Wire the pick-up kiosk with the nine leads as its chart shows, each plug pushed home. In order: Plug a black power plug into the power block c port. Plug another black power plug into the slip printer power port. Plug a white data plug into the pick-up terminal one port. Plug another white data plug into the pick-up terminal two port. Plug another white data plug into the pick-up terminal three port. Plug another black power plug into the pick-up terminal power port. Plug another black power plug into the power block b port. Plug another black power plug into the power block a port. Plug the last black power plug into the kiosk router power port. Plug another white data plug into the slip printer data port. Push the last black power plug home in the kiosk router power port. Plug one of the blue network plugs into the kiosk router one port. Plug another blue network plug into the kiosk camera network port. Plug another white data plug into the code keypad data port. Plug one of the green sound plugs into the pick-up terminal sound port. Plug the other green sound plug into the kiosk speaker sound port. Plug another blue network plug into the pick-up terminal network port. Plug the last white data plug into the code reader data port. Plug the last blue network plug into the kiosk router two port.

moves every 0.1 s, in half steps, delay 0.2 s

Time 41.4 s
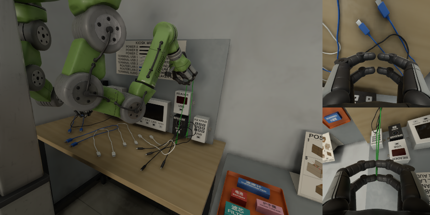C516 R535522443548574546429502570000t518494630i518505631m482507630r482494631e475540385 L370603516501600504405500532003t518510630i518491631m482491630r482509631e371548437

hold
hold
hold
hold
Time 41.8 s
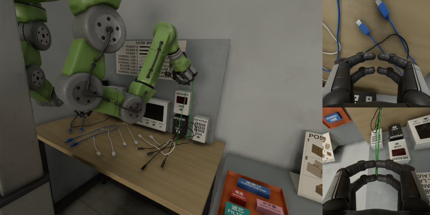C516 R535522443548574546429502570000t518494630i518505631m482507630r482494631e475540385 L370603516501600504405500532003t518510630i518491631m482491630r482509631e371548437

hold
hold
hold
hold
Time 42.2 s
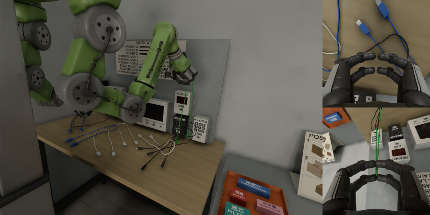C516 R535522443548574546429502570000t518494630i518505631m482507630r482494631e475540385 L370603516501600504405500532003t518510630i518491631m482491630r482509631e371548437

R496504499
R492512500498500502500
R484528504497498507500
R479542507496498509500
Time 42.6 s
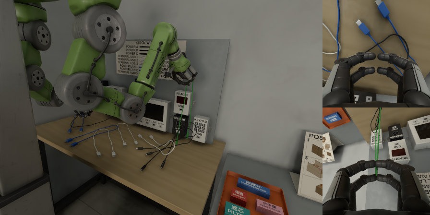C516 R534524443547575546429502570000t518494630i518505631m482507630r482494631e474541385 L370603516501600504405500532003t518510630i518491631m482491630r482509631e371548437

R472554511494498512500
R466564512495498513500
R460568513493498516500
R458568516493498516500
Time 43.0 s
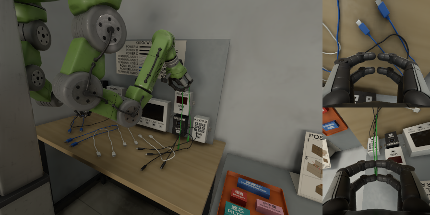C516 R528534446541580544428499569000t518494630i518505631m482507630r482494631e471545383 L370603516501600504405500532003t518510630i518491631m482491630r482509631e371548437

R456566516491498516500
R456564516491498516500
R455564518493498516500
R453562519493498514500
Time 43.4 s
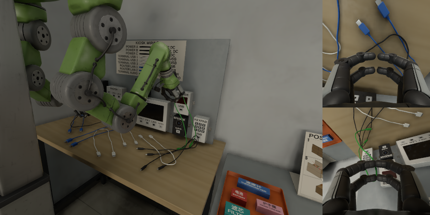C516 R518551450530587539428494569000t518494630i518505631m482507630r482494631e467549381 L370603516501600504405500532003t518510630i518491631m482491630r482509631e371548437

R451560519491498514500
R447556520491498514500
R444552523493498514500
R438544526495496513500
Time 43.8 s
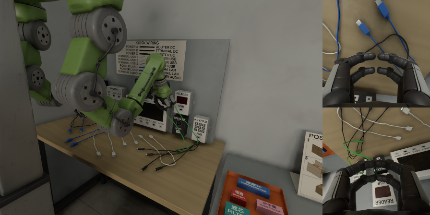C516 R508562454521592534428492568000t518494630i518505631m482507630r482494631e465553380 L370603516501600504405500532003t518510630i518491631m482491630r482509631e371548437

R432532528496496511500
R431518528498498511500
R438488524506498507500
R451460519513498503500
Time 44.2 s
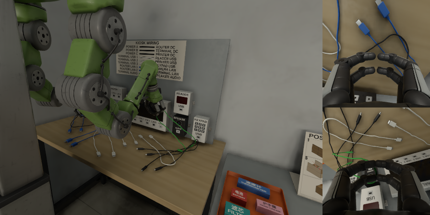C516 R494570460514594531427488568000t518494630i518505631m482507631r482494631e463554381 L370603516501600504405500532003t518510630i518491631m482491630r482509631e371548437

R477436507518500498500
R499424496519500494500
R516422490519500492500
R524424486519500492500
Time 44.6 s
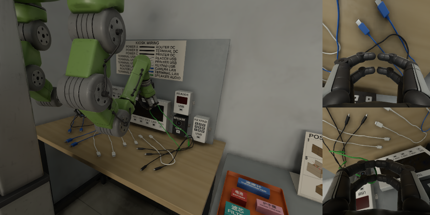C516 R488558463515590541427482566000t518494630i518505631m482507631r482494631e463553382 L370603516501600504405500532003t518510630i518491631m482491630r482509631e371548437

R529424485518502490500
R531426485518502488500
R537428483515502486500
R539432481513502485500
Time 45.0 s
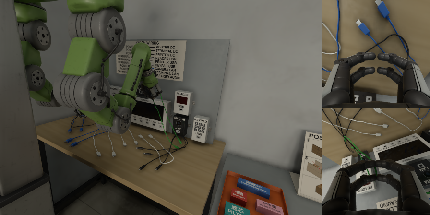C516 R494542461521582553426479563000t518494630i518505631m482507631r482494631e464550383 L370603516501600504405500532003t518510630i518491631m482491630r482509631e371548437

R543434480513504485500
R543436480511504485500
R539442481509504486500
R531454483507504486500e506484501 Le500502500
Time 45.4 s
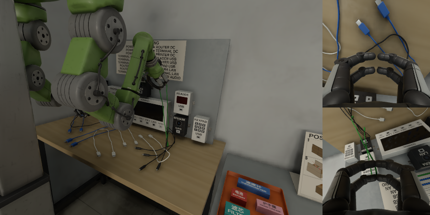C516 R505526457532574560425481563000t518494630i518505631m482507631r482494631e466547385 L370603516501600504405500532003t518510630i518491631m482491630r482509631e371548437

R522468487506502490500e504488499 Le500504500
R515480493503502495500
hold
R502496498
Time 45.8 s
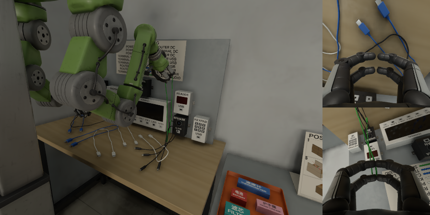C516 R509520455536570561425483564000t518494630i518505631m482507631r482494631e468544385 L370603516501600504405500532003t518510630i518491631m482491630r482509631e371549437

hold
hold
hold
hold
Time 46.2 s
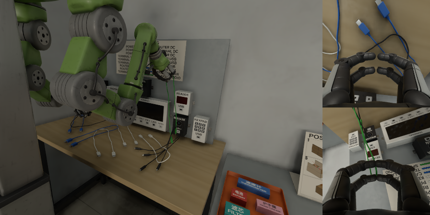C516 R509520455537570561425484564000t518494630i518505631m482507631r482494631e468544385 L370603516501600504405500532003t518510630i518491631m482491630r482509631e371549437

hold
hold
hold
hold
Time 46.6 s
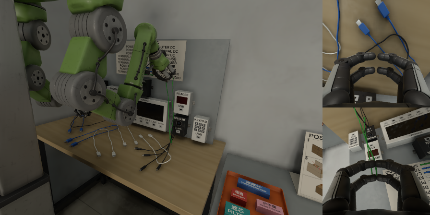C516 R509520455537570561425484564000t518494630i518505631m482507631r482494631e468544385 L370603516501600504405500532003t518510630i518491631m482491630r482509631e371549437

hold
hold
hold
hold
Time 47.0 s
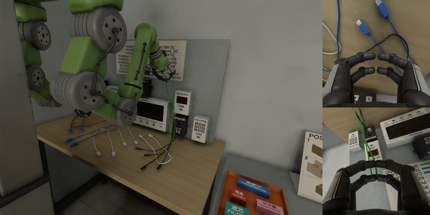C516 R509520455537570561425484564000t518494630i518505631m482507631r482494631e468544385 L370603516501600504405500532003t518510630i518491631m482491630r482509631e371549437

hold
hold
hold
hold
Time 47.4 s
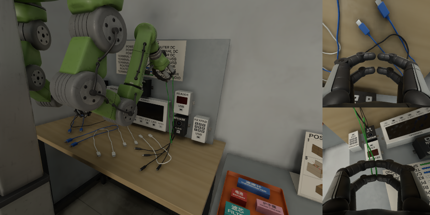C516 R509520455537570561425484564000t518494630i518505631m482507631r482494631e468544385 L370603516501600504405500532003t518510630i518491631m482491630r482509631e371549437

hold
hold
R507498494500500498500
R514498491499500496500
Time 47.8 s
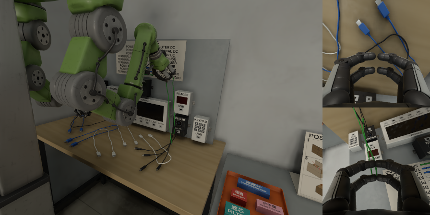C516 R509520455537570561425484564000t518494630i518505631m482507631r482494631e468544385 L370603516501600504405500532003t518510630i518491631m482491630r482509631e371549437

R529496485497502495500
R543494480494504493500
R559492472491506490500
R569490468489506488500
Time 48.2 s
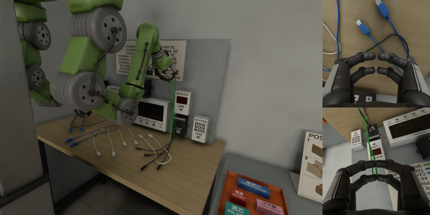C516 R515520453540570559425488565000t518494630i518505631m482507631r482494631e469543385 L370603516501600504405500532003t518510630i518491631m482491630r482509631e371549437

R574486467490508490500
R575482469490508490500
R573480469490506490500
R573478469488506492500
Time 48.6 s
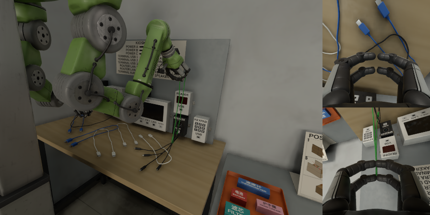C516 R532517446548572551428500569000t518494630i518505631m482507631r482494631e475539386 L370603516501600504405500532003t518510630i518491631m482491630r482509631e371549437

R573476469488506492500
R569478470488506494500
R560484474489504496500
R548488477491504498500
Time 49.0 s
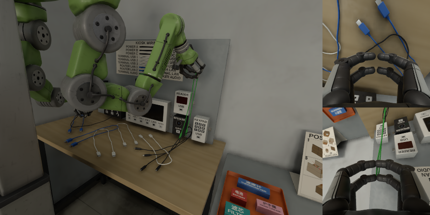C516 R546513440552573543430508571000t518494630i518505631m482507631r482494631e482533388 L370603516501600504405500532003t518510630i518491631m482491630r482509631e371549437

R535490482493504497500
R520494489
R507496494
hold
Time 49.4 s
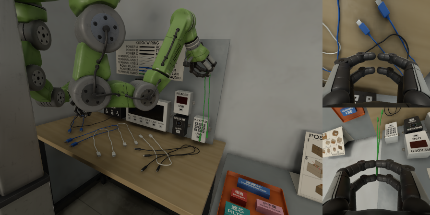C516 R554511437553575538432512572000t518494630i518505631m482507631r482494631e487529389 L370603516501600504405500532003t518510630i518491631m482491630r482509631e371549437

hold
hold
R500500498
hold
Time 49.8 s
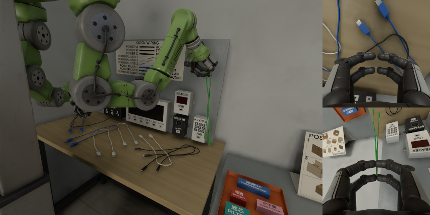C516 R554511437554575538432512572000t518494630i518505631m482507631r482494631e487529389 L370603516501600504405500532003t518510630i518491631m482491630r482509631e371549437

hold
hold
hold
hold
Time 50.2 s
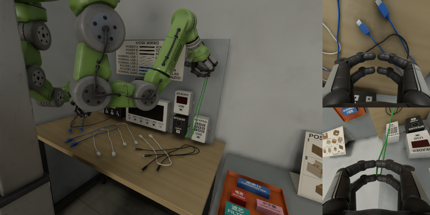C516 R555511437554575538432512572000t518494630i518505631m482507631r482494631e487529389 L370603516501600504405500532003t518510630i518491631m482491630r482509631e371549437

hold
hold
hold
hold
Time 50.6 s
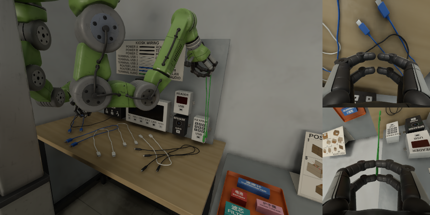C516 R554511437554575538432512572000t518494630i518505631m482507631r482494631e487529389 L370603516501600504405500532003t518510630i518491631m482491630r482509631e371549437

hold
hold
hold
hold
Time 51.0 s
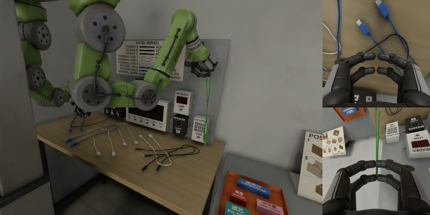C516 R554511437554575538432512572000t518494630i518505631m482507631r482494631e487529389 L370603516501600504405500532003t518510630i518491631m482491630r482509631e371549437

hold
hold
hold
hold
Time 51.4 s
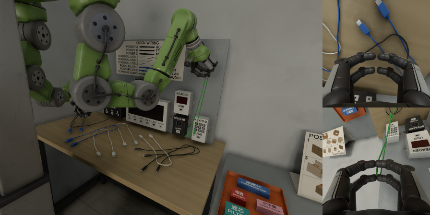C516 R554511437554575538432512572000t518494630i518505631m482507631r482494631e487529389 L370603516501600504405500532003t518510630i518491631m482491630r482509631e371549437

hold
hold
hold
hold
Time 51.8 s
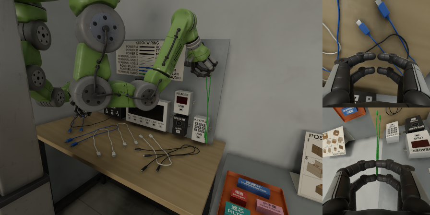C516 R554511437554575538432512572000t518494630i518505631m482507631r482494631e487529389 L370603516501600504405500532003t518510630i518491631m482491630r482509631e371549437

hold
hold
hold
hold
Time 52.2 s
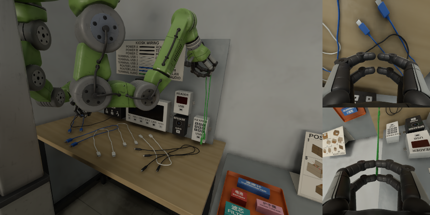C516 R554511437554575538432512572000t518494630i518505631m482507631r482494631e487529389 L370603516501600504405500532003t518510630i518491631m482491630r482509631e371549437

hold
hold
hold
hold
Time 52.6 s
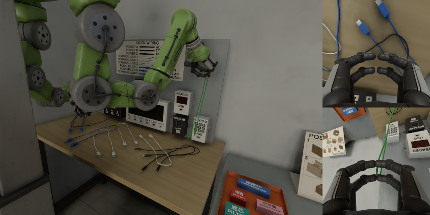C516 R554511437554575538432512572000t518494630i518505631m482507631r482494631e487529389 L370603516501600504405500532003t518510630i518491631m482491630r482509631e371549437

hold
hold
hold
hold
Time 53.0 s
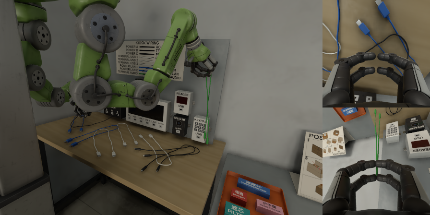C516 R554511437554575538432512572000t518494630i518505631m482507631r482494631e487529389 L370603516501600504405500532003t518510630i518491631m482491630r482509631e371549437

hold
hold
hold
hold
